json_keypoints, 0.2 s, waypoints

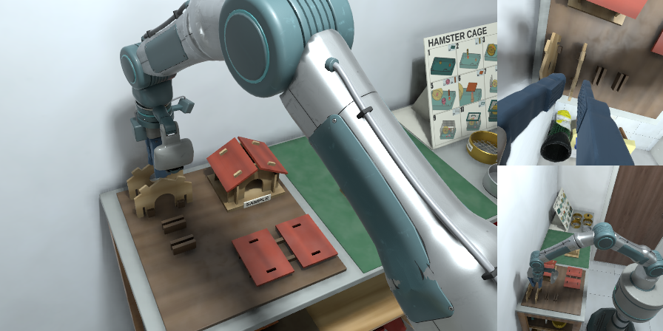R 629 335 137, 0 0 -100, -95 -31 0, 23. Base. Camera -72 282 778, 73 -13 -67, -14 -99 5
{"arm": {"points": [629.1, 335.4, 257.0, 649.7, 341.5, 137.0, 608.8, 328.3, 137.0]}, "base": [0.0, 0.0, 0.000]}

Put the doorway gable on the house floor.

{"arm": {"points": [629.5, 335.4, 254.2, 650.0, 341.5, 134.2, 609.1, 328.2, 134.2]}}
